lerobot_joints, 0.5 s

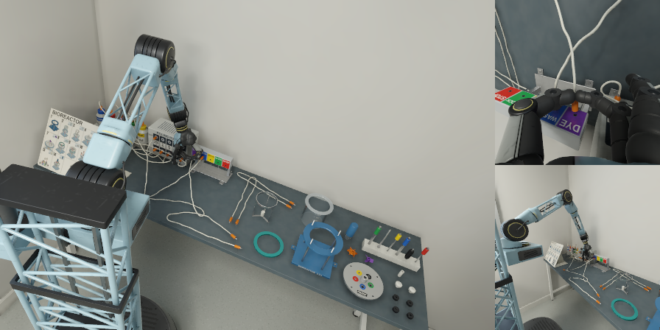R joints 3 54 1 97 -36 37 -53, 743 -120 910, -4 -34 -94, 15 93 -34, 0, tips 0 -15 159, 30 94 176, 0 5 162, -30 94 176. Torso joints 648. Base. Camera -588 -432 2015, 78 1 -62, 15 -97 17
{"j1.pos": 2.7, "j2.pos": 53.7, "j3.pos": 0.8, "j4.pos": 96.6, "j5.pos": -36.0, "j6.pos": 36.8, "j7.pos": -52.6, "grip.pos": 0, "thumb_x.pos": 0.0, "thumb_y.pos": -15.1, "thumb_z.pos": 159.2, "index_x.pos": 30.3, "index_y.pos": 94.1, "index_z.pos": 176.5, "middle_x.pos": 0.0, "middle_y.pos": 4.9, "middle_z.pos": 161.9, "ring_x.pos": -30.3, "ring_y.pos": 94.1, "ring_z.pos": 176.3, "t1.pos": 648.2, "forward.pos": 0.0, "left.pos": 0.0, "turn_left.pos": 0.0}

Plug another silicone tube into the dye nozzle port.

{"j1.pos": 2.4, "j2.pos": 53.5, "j3.pos": 0.6, "j4.pos": 96.9, "j5.pos": -37.5, "j6.pos": 34.8, "j7.pos": -53.5, "grip.pos": 0, "thumb_x.pos": 0.0, "thumb_y.pos": -7.1, "thumb_z.pos": 154.2, "index_x.pos": 30.3, "index_y.pos": 94.2, "index_z.pos": 176.4, "middle_x.pos": 0.0, "middle_y.pos": -7.0, "middle_z.pos": 153.9, "ring_x.pos": -30.3, "ring_y.pos": 94.0, "ring_z.pos": 176.3, "t1.pos": 648.2, "forward.pos": 0.0, "left.pos": 0.0, "turn_left.pos": 0.0}
